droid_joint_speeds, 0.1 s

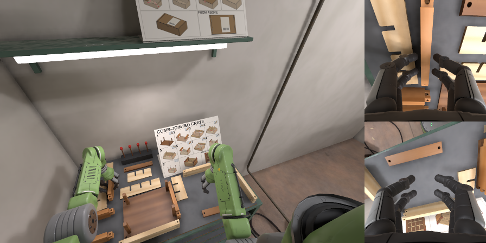R joints 15 -29 72 67 124 143 35, 432 -288 122, 0 0 -100, 28 96 0, 39, tips 18 -28 147, 18 28 147, -18 28 147, -18 -28 147. L joints 2 34 27 27 146 107 -125, 643 217 56, -1 0 -100, 1 -100 0, 30, tips 18 23 147, 18 -23 146, -18 -23 146, -18 23 146. Torso joints 840. Base. Head -18 37. Camera 118 -27 821, 76 -25 -60, -31 -95 0

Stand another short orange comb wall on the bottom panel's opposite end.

[0.00, 0.01, 0.00, -0.01, 0.00, 0.00, 0.00, 0.68, 0.000, 0.000, 0.000, 0.000, 0.000, 0.000, 0.000, 0.000, 0.000, 0.000, 0.000, 0.000, 0.00, 0.01, -0.01, -0.01, 0.00, -0.01, 0.00, 0.77, 0.000, -0.015, 0.000, 0.000, 0.010, 0.000, 0.000, 0.011, 0.000, 0.000, -0.010, 0.000, 0.000, 0.000, 0.000, 0.00, 0.00, 0.00]
